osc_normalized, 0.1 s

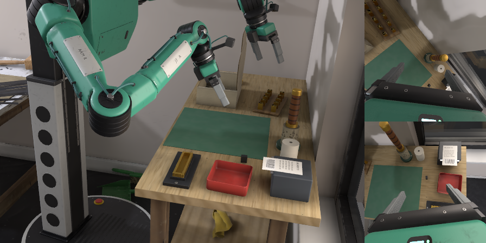R 550 -69 236, 46 19 -87, 38 -93 0, 110. L 641 167 305, 39 14 -91, 71 -68 20, 110. Base. Camera 867 -1295 716, -31 85 -42, 93 36 4

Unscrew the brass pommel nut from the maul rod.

[0.000, 0.000, 0.000, 0.000, 0.000, 0.000, -1.00, 0.034, -0.009, -0.017, -0.017, 0.042, 0.000, -0.87, 0.000, 0.000, 0.000]
